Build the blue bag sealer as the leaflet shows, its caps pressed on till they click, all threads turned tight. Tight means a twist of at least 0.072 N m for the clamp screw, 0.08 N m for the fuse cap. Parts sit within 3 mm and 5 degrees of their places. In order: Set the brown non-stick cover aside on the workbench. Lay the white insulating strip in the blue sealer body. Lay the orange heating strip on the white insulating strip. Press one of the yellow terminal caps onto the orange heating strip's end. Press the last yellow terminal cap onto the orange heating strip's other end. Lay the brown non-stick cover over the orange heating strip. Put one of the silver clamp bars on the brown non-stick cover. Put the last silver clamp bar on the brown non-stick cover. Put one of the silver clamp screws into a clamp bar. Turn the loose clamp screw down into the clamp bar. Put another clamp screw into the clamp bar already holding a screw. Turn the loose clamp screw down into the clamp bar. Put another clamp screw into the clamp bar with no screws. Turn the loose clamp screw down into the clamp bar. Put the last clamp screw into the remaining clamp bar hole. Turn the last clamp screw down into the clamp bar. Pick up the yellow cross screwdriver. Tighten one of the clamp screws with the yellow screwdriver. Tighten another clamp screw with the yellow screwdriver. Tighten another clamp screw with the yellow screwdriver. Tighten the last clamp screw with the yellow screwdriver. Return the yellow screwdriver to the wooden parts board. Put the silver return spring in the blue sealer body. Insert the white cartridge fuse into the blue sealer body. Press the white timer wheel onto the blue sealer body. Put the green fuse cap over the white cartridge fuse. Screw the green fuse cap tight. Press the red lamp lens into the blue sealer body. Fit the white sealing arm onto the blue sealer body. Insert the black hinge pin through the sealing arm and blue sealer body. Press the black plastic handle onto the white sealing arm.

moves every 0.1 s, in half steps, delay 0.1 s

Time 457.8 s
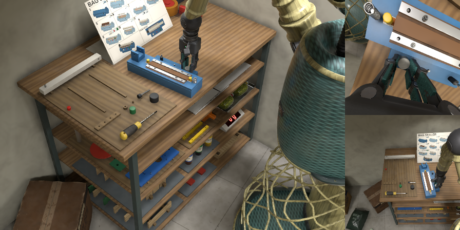C544 R519802639500600500412500547026e554633607

hold
hold
R500510500
R500504500
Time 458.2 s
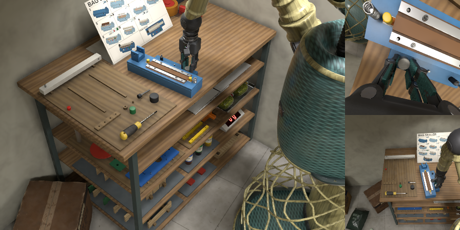C544 R519802639500600500412500547026e553633607

R500498498
R500494498
hold
R500492500
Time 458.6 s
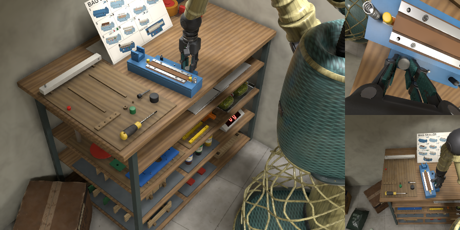C544 R519802639500600500412500547026e554633606

hold
hold
R500492498500500500510
R500492498500500500507
hold
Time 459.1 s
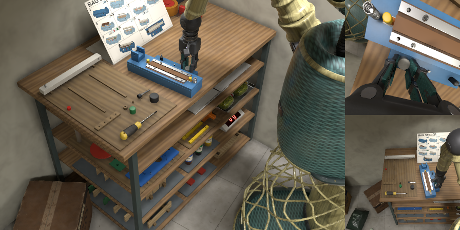C544 R519802639500600500412500547030e554633605

hold
hold
hold
hold
